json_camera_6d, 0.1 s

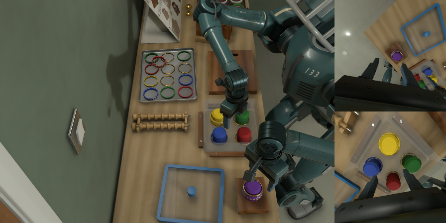R 245 27 1394, 8 63 77, 66 -62 43, 70. L 268 189 1057, 9 62 78, -59 -60 55, 60. Base. Camera 1209, -8 -62 -78
{"right": {"position": [0.245, 0.027, 1.394], "rotation": [-0.750, -0.472, 0.464, 0.657, -0.618, 0.433], "gripper": 0.070}, "left": {"position": [0.268, 0.189, 1.057], "rotation": [-0.804, 0.508, -0.310, -0.588, -0.597, 0.546], "gripper": 0.060}, "base": [0.000, 0.000, 0.000]}

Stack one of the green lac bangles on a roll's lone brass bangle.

{"right": {"position": [0.205, 0.002, 1.418], "rotation": [-0.738, -0.483, 0.471, 0.670, -0.609, 0.425], "gripper": 0.070}, "left": {"position": [0.268, 0.189, 1.057], "rotation": [-0.804, 0.508, -0.310, -0.588, -0.597, 0.546], "gripper": 0.060}, "base": [0.000, 0.000, 0.000]}
